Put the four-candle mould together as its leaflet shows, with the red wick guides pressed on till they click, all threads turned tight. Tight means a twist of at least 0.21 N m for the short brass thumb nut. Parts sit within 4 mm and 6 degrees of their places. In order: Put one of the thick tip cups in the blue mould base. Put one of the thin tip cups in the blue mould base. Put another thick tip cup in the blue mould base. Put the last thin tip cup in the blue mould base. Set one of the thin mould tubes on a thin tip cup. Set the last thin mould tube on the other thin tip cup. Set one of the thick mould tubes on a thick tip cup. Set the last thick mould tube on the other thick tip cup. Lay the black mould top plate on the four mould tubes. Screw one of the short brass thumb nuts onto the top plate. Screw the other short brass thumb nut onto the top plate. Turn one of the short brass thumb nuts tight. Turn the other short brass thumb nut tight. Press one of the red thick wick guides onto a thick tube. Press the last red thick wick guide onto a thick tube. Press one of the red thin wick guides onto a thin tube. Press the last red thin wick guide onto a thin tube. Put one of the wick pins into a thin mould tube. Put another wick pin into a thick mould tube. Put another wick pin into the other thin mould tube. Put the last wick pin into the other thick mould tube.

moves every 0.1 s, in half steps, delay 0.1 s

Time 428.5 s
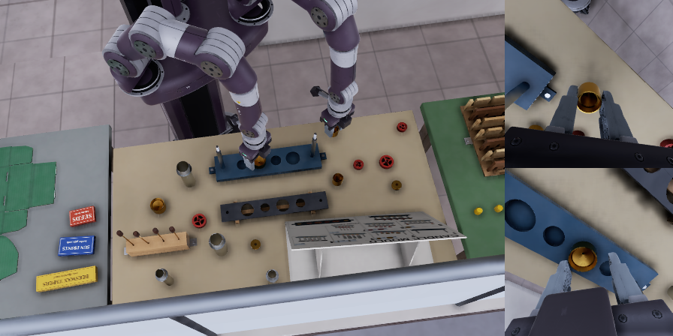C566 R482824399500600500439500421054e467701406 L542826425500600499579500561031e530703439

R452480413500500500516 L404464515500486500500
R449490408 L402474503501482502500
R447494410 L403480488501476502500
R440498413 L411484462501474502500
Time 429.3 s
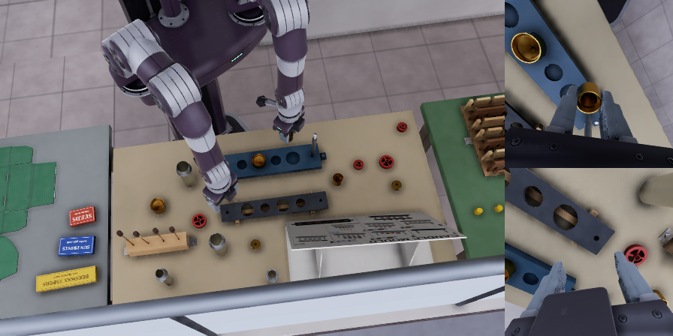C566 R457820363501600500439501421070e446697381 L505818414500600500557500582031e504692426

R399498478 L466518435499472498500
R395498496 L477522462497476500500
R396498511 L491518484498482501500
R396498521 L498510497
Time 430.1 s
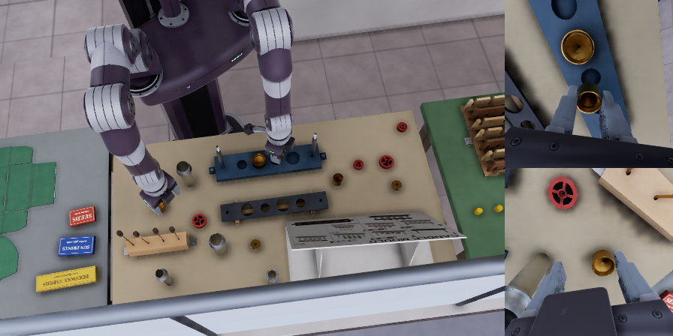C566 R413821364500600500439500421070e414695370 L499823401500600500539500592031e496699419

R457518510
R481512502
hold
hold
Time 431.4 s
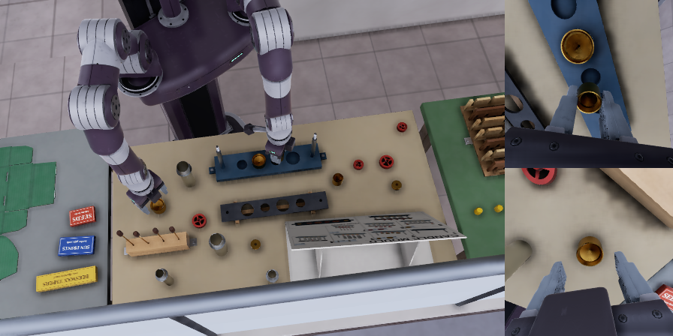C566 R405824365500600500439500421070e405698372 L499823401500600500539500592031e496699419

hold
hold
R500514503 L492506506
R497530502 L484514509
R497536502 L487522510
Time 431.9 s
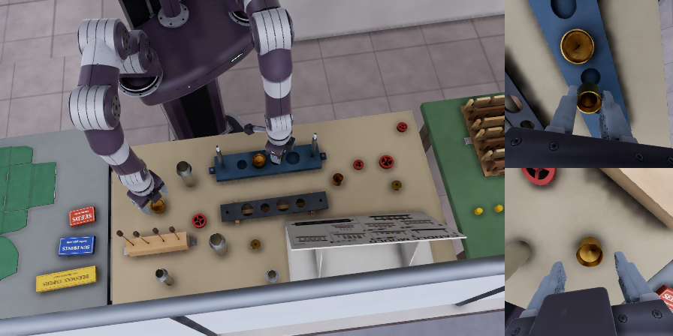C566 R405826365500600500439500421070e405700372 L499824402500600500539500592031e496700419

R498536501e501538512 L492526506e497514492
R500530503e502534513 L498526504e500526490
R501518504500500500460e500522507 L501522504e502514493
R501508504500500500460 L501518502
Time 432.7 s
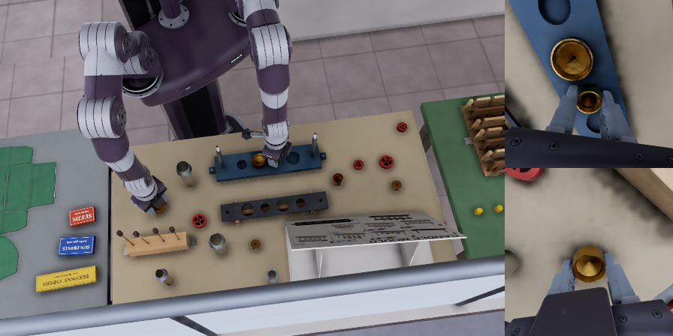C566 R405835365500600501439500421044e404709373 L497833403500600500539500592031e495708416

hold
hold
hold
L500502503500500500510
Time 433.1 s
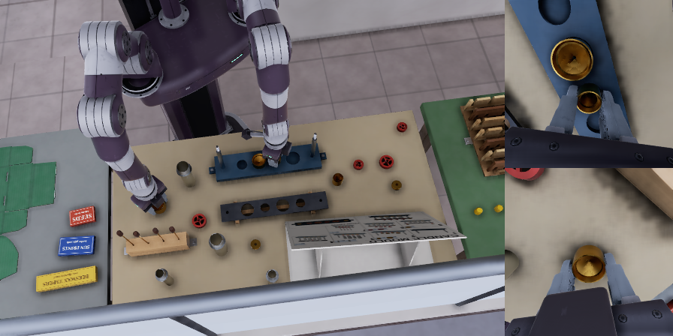C566 R405835365500600500439500421044e404709374 L497833403500600500539500592031e495708416

hold
hold
hold
R504488502 L501482502
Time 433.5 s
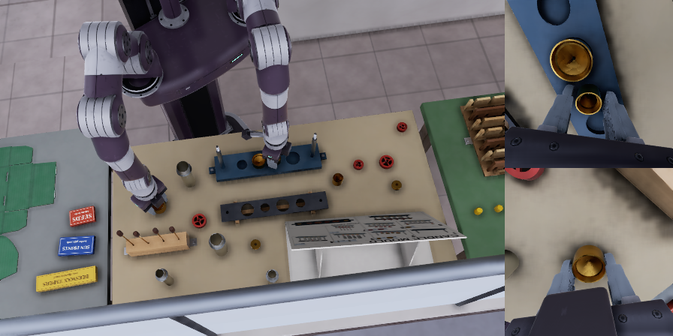C566 R405835365500600501439500421044e404709373 L497834403500600500539500592041e495708416

R510466500 L502458503
R531448502 L510446513
R564442505 L523448530
R588448504 L543464550500496500516
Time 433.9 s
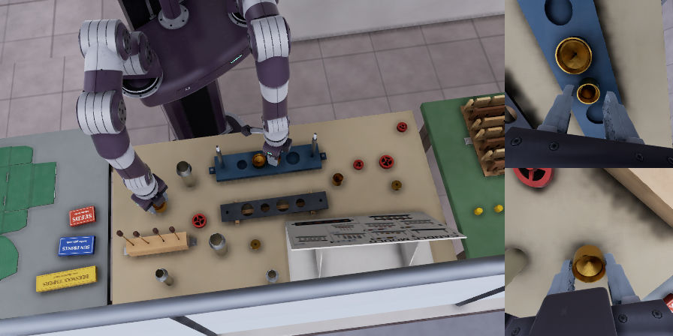C566 R408829365500600501439500421044e407703374 L497826403500600500539500592041e495701418

R599460506 L560488567500490500500
R606470505500496500500 L569504578500486500500
R608472504500494500500 L571508582500484500500
R608474504499490498500 L571510582500482500500
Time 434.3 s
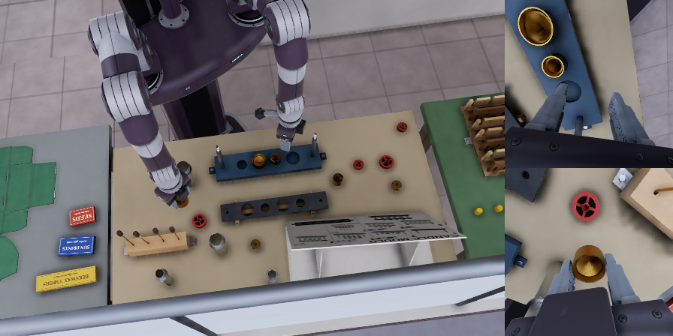C566 R429820366499600501440500420044e424695378 L509823416500600499533501594057e507696425

R608476511499488498500 L571514582502482499500
R609480518499490498500 L567518580502482499500
R608484524500488497500 L565524576502484499500
R606488531502488499500 L555524564502488499500
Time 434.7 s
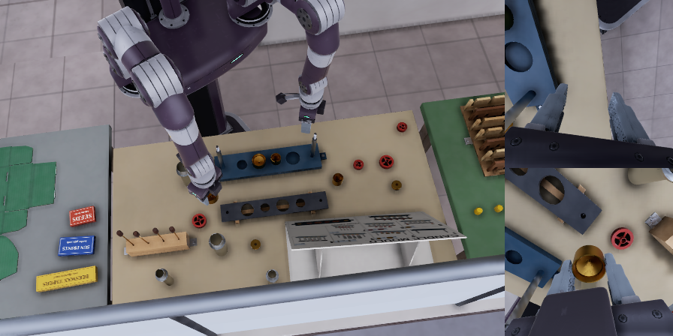C566 R452816368499600499446499416044e439693385 L525826433500600500520500598057e525699435

R603492538502488499500 L540520547500492497500
R601496544500488497500e530506523 L523512530500494497500e534516519
R597500552500488497500e556516541 L508506514e515508504
R593504558499488498500 Le504504499
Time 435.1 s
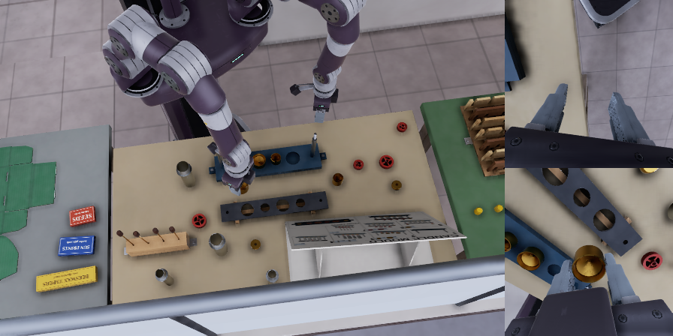C566 R474814375499600500454500411044e451695394 L534830444500600500513500599057e536703443

R588508564499488498500
R586508565500490497500 L498498501500500500500
R583510568
R580516567502498499500
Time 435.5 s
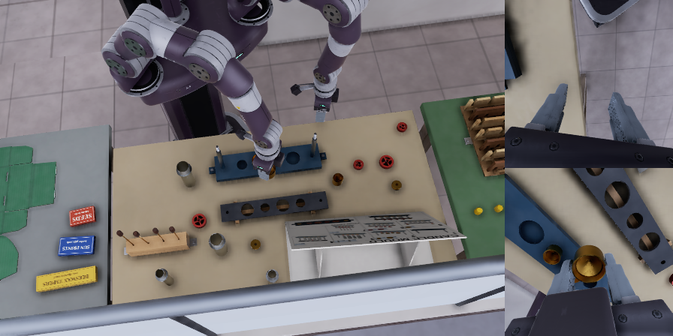C566 R494816389499600499461499408044e463699404 L535830444500600500513500599057e537704443

R579520566
R566524555
R543526538
R523520520
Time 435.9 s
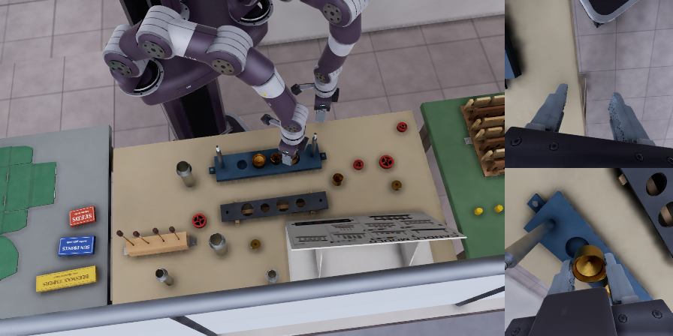C566 R511821402499600500462499408044e472708413 L535830444500600500513500599057e537704443

R509508508
hold
hold
hold
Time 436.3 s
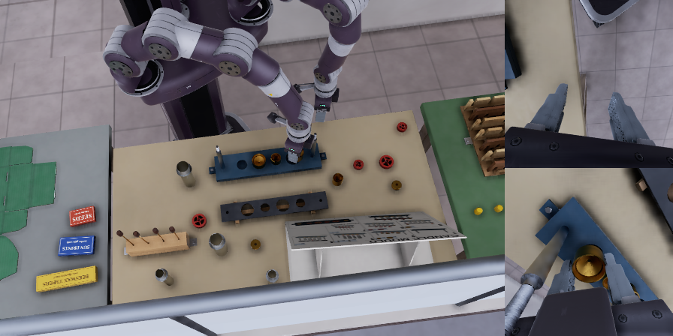C566 R514824405500600500462500407044e474711415 L535830444500600500513500599057e537704443

hold
hold
R496496501 L494498499
R494496499
hold
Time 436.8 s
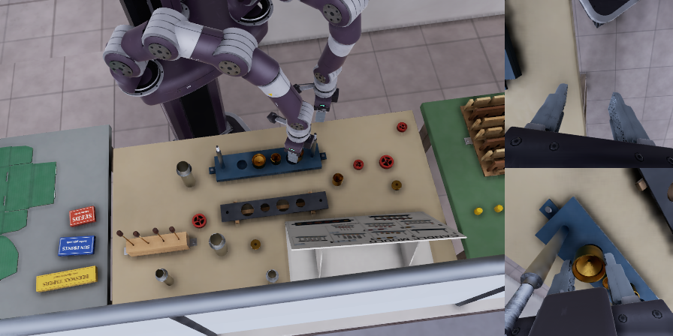C566 R514824405500600500462500407044e474711415 L534831444500600500513500599057e537704443

hold
hold
R492504503
R486512505
R486518505
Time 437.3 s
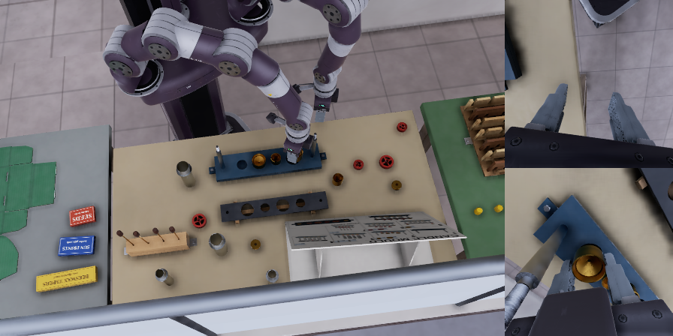C566 R513825405500600500462500408044e474711415 L534830444500600500513500599057e536704443

R491522504
R494520502
R496518501
R497516500
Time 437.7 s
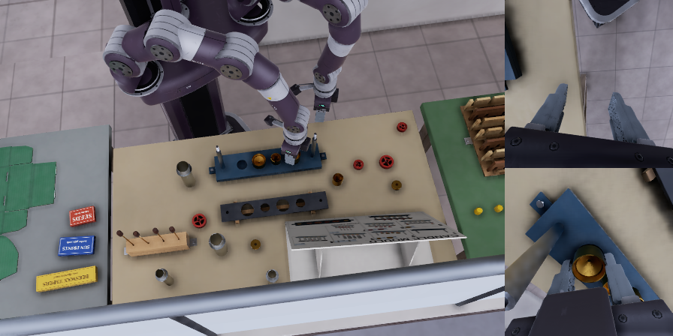C566 R512830406499600500462500407044e475715415 L534830444500600500513500599057e536704443

R497514500
R497506500
hold
hold
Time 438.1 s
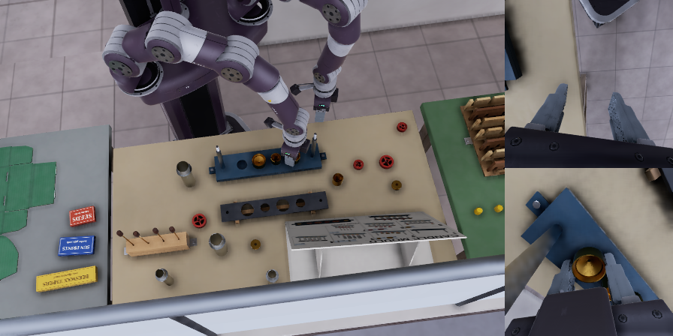C566 R512832406500600501462500408044e475717414 L534830444500600500513500599057e536704443

R498504501497500500510
hold
R497504500500500500500
hold
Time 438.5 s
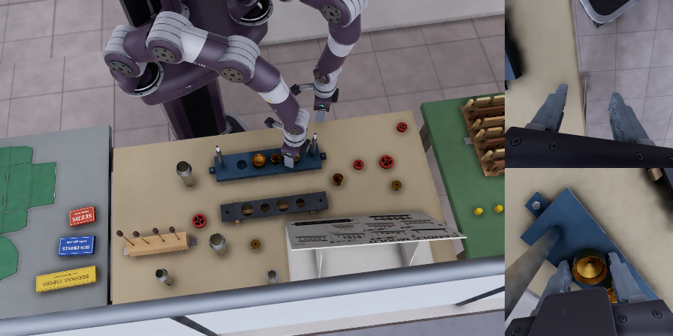C566 R512833406500600500462500408054e475718415 L534831444500600500513500599057e536704443

R496492501 L498494497
R497472500 L503484478
R495452496500502500500 L509472456
R479442478500506500500 L516464435
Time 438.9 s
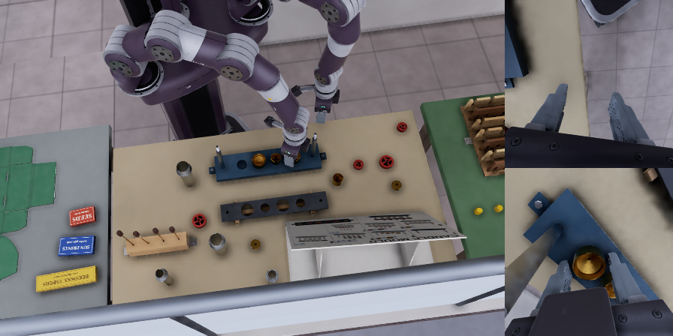C566 R512829406500600500462500408054e475716414 L535828441500600500513500599057e535702442

R460442460500508500496 L527460422
R444450445500510500500 L540464417
R432460433500510500500 L549472416
R429468428501512502500 L537478412
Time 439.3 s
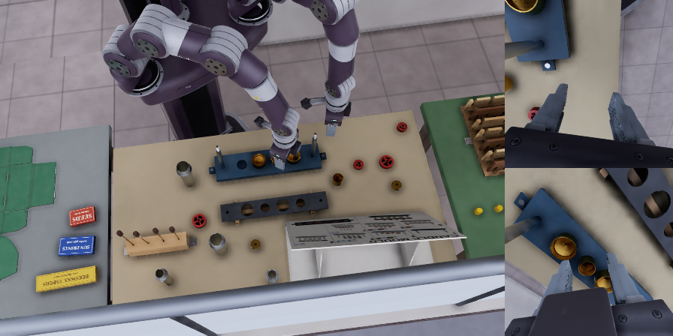C566 R503818396501600500456500410050e469704410 L542821424500600500513500599057e530697438

R428472427500512503500 L516482408
R426474425498510501500 L494492405
R425476426498510501500 L481502404
R424476425498512501500 L486518408
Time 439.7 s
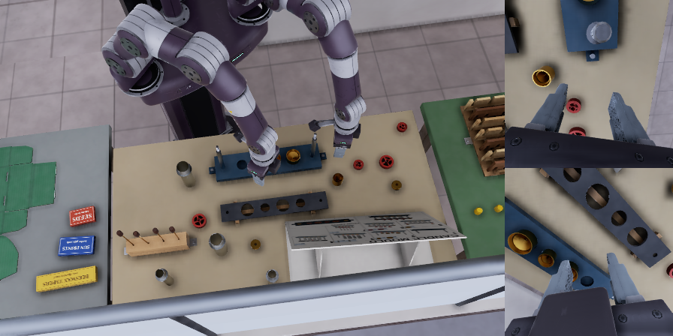C566 R488812380501600500449501414050e459696399 L545818404500600501513499599057e526700432

R426476425498512501500 L496530415
R429478426500510503500 L502530436
R429476426500510503500 L505522456
R426476428498512501500 L502512479
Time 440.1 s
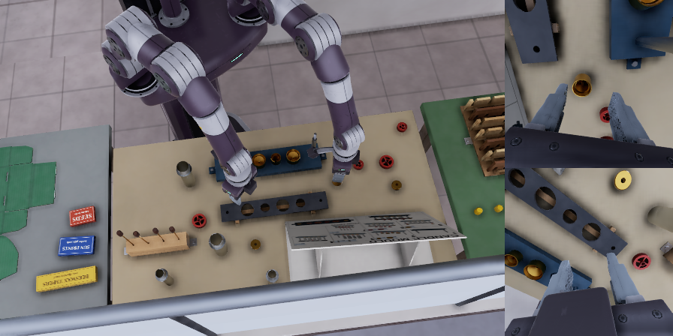C566 R472807363501600500442501419050e448691390 L544824387500600501513499599057e522711424

R425476426498512501500 L499504496
R425476426498512501500
R428480427498512501500
R428484424500510503500
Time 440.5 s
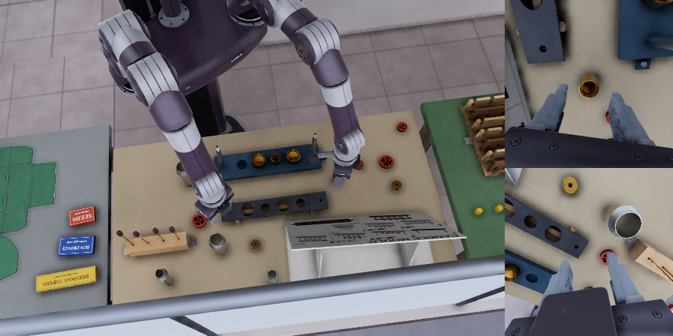C566 R456802347501600500435501424050e436689382 L544825385500600500513500599057e522714423

R427486422500510503500
R425490424498512501500
R425494424498512501500
R426498425498510501500
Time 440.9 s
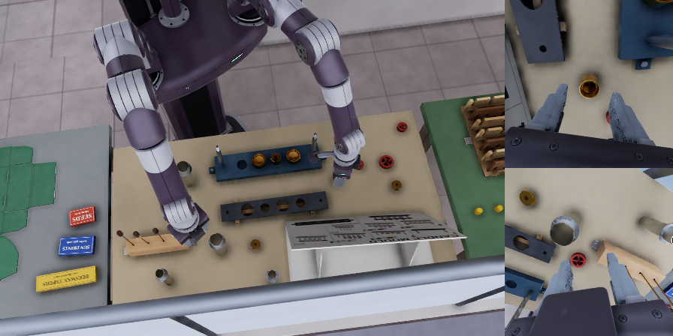C566 R441800331501600500428501430050e426690374 L544825385500600500513500599057e522714423

R426500425498510501500
R429502428498510501500
R435504434498510501500
R449504448498508501500
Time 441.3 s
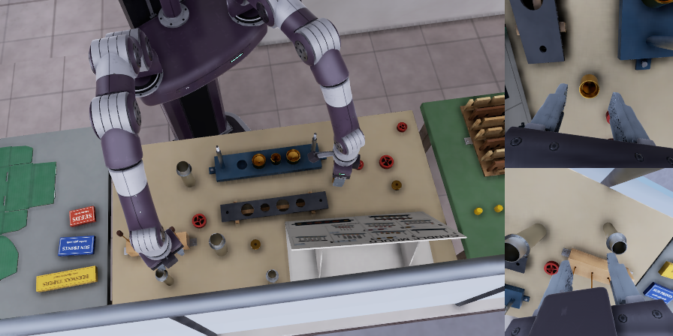C566 R426800314501600501423501436050e417697366 L544825385500600500513500599057e522714423

R462504463498506501500
R478502481
hold
hold
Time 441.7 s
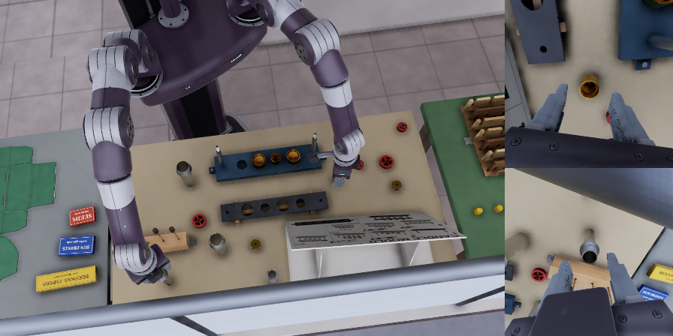C566 R419801307500600501421501439050e412702362 L544825385500600500513500599057e522714423

hold
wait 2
R502496503
L502498503
R502498503
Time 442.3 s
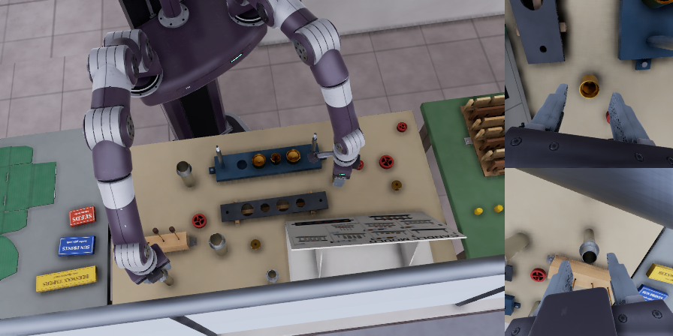C566 R419801307500600500421500439050e412702362 L544825385500600500513500599057e522714423

hold
hold
hold
L501514502
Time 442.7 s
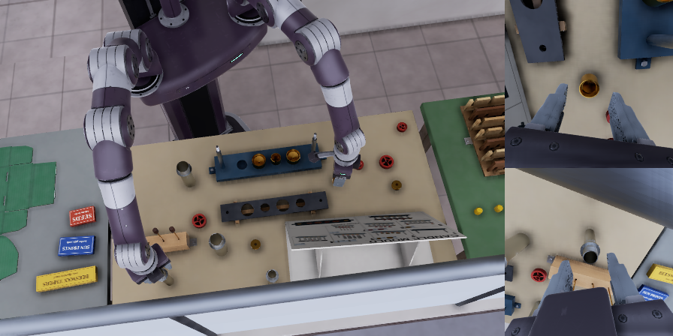C566 R419801307500600500421500439050e412702362 L545825385500600500513500599057e522714423

L502532503
L502538503
L501536502
L501530502
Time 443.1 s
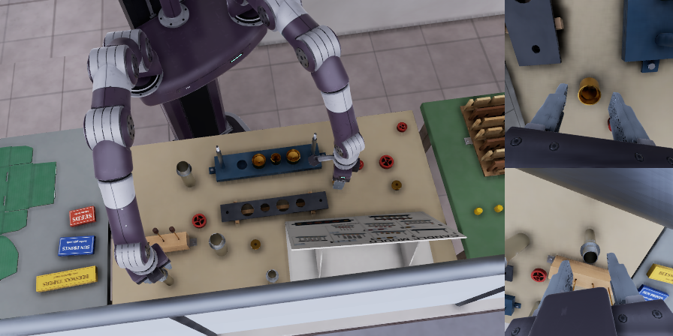C566 R419801307500600500421500439050e412702362 L545832385500600500513500599057e522719423

L500522503
L500510503
L500502503
hold
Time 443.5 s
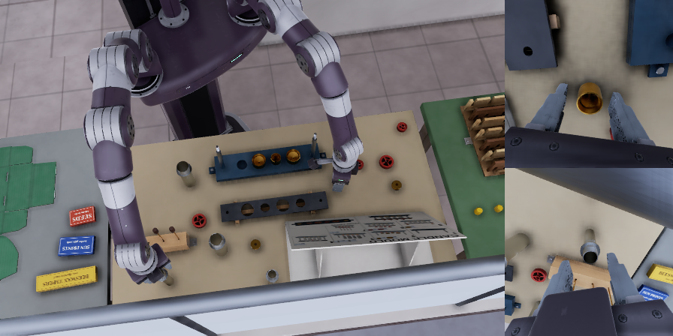C566 R419801307500600500421500439050e412702362 L545836385500600500513500599057e523724422

L500498503500500500460
L500498503500500500460
L501498502500500500460
L500498503500500500469
hold
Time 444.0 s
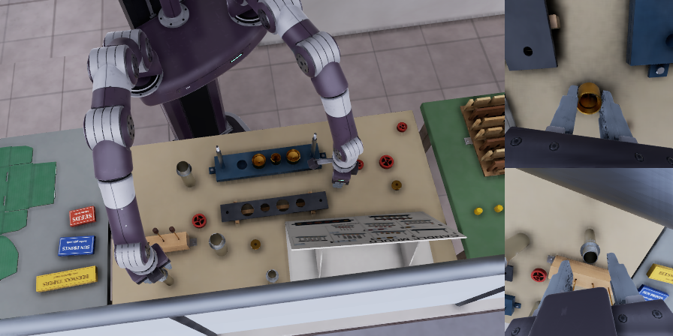C566 R419801307500600500421500439050e412702362 L545836385500600500513500599031e523724422

hold
L497476502500496500500
L486452501500492500500
R500496503 L459444498500484500500
L429450498500478500500
